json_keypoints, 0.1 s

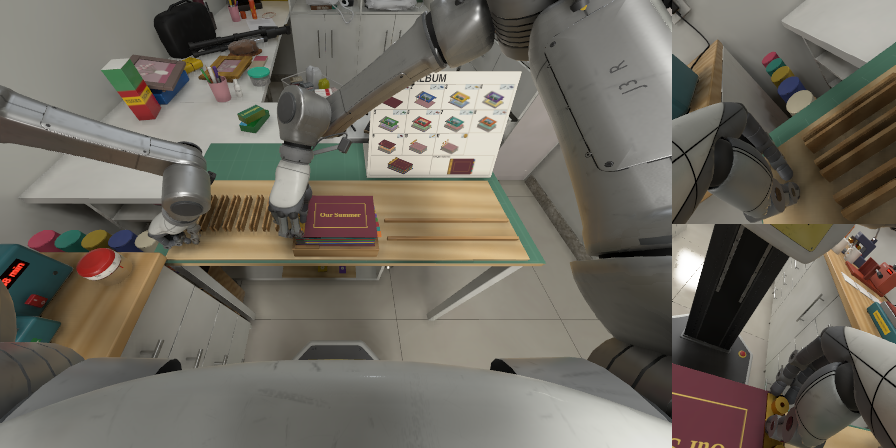R 421 84 113, 1 1 -100, -94 33 -1, 20, tips 16 32 134, 26 69 136, 6 69 135, -11 43 71. L 431 386 24, 0 0 -100, 0 -100 0, 0, tips 17 -41 133, 18 -62 134, 7 -47 79, -11 -44 69. Base. Head 0 55. Camera 127 1 538, 57 0 -82, 0 -100 0
{"right": {"points": [419.7, 82.7, 232.6, 440.1, 77.3, 112.8, 401.9, 90.6, 112.5], "thumb": [15.5, 32.2, 134.4], "index": [25.8, 68.7, 135.6], "middle": [6.3, 69.0, 134.7], "ring": [-10.6, 43.4, 71.0]}, "left": {"points": [430.7, 385.7, 143.9, 431.1, 375.6, 23.9, 431.1, 395.6, 23.9], "thumb": [17.0, -40.9, 133.1], "index": [17.6, -62.0, 134.1], "middle": [6.7, -47.1, 79.1], "ring": [-10.7, -43.7, 69.5]}, "base": [0.0, 0.0, 0.000], "head": [0.000, 0.959]}

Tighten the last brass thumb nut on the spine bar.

{"right": {"points": [421.2, 86.6, 232.8, 440.8, 90.6, 112.8, 400.9, 83.3, 112.9], "thumb": [15.2, 32.6, 134.5], "middle": [6.3, 69.5, 134.7], "ring": [-10.6, 43.4, 71.1]}, "left": {"points": [430.9, 386.1, 138.7, 430.8, 374.4, 18.7, 430.8, 397.6, 18.7], "thumb": [16.7, -36.6, 134.1], "index": [17.0, -65.6, 135.2], "ring": [-10.7, -43.7, 69.2]}, "base": [0.0, 0.1, 0.000], "head": [-0.001, 0.958]}
